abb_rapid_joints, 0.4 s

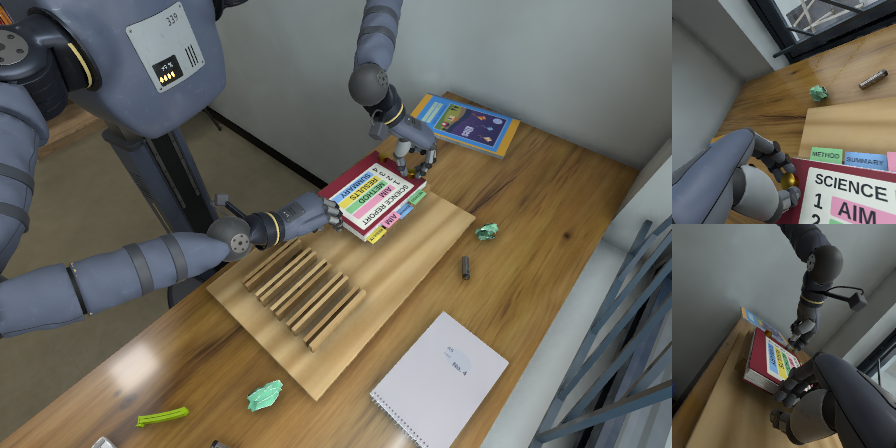R joints 65 52 -99 116 -146 5 -151, 444 -28 46, 20 46 -87, 34 80 50, 8, tips 15 35 124, 21 58 125, 4 59 125, -12 59 122, -28 61 109. L joints 96 37 -116 109 49 -77 111, 551 175 70, 0 0 -100, -89 -45 0, 13, tips 17 -32 124, 24 -61 125, 6 -59 124, -10 -40 61, -21 -40 55. Torso joints 706. Camera 714 -415 630, -33 53 -78, 87 50 -3
T_ROB_R: MoveAbsJ [64.6,52.1,-99.3,115.6,-145.9,5.0,-151.4], vmax, fine, tool0;
T_ROB_R: g_MoveTo 8.4;
T_ROB_R: Set_thumb [15.2,34.8,124.1];
T_ROB_R: Set_index [21.0,58.0,125.2];
T_ROB_R: Set_middle [4.1,58.5,125.2];
T_ROB_R: Set_ring [-12.5,59.2,121.9];
T_ROB_R: Set_little [-27.9,60.6,109.5];
T_ROB_L: MoveAbsJ [95.6,36.7,-115.8,109.3,49.3,-77.1,110.6], vmax, fine, tool0;
T_ROB_L: g_MoveTo 12.6;
T_ROB_L: Set_thumb [17.4,-32.0,124.3];
T_ROB_L: Set_index [23.7,-60.6,125.4];
T_ROB_L: Set_middle [5.9,-58.6,124.3];
T_ROB_L: Set_ring [-9.5,-40.3,61.4];
T_ROB_L: Set_little [-20.8,-39.8,55.3];
Set_torso [706.1];

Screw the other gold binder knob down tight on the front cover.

T_ROB_R: MoveAbsJ [64.8,52.2,-99.5,115.5,-145.8,4.8,-151.4], vmax, fine, tool0;
T_ROB_R: g_MoveTo 8.1;
T_ROB_R: Set_thumb [15.3,35.3,123.7];
T_ROB_R: Set_index [21.0,58.2,125.3];
T_ROB_R: Set_middle [4.1,58.8,125.3];
T_ROB_R: Set_little [-27.8,60.6,109.5];
T_ROB_L: MoveAbsJ [98.3,44.2,-119.3,111.8,45.8,-56.6,85.9], vmax, fine, tool0;
T_ROB_L: g_MoveTo 0.0;
T_ROB_L: Set_thumb [16.1,-58.2,113.7];
T_ROB_L: Set_index [21.3,-46.7,120.2];
T_ROB_L: Set_middle [5.7,-50.4,120.3];
T_ROB_L: Set_ring [-9.5,-40.3,58.2];
T_ROB_L: Set_little [-20.6,-40.2,52.1];
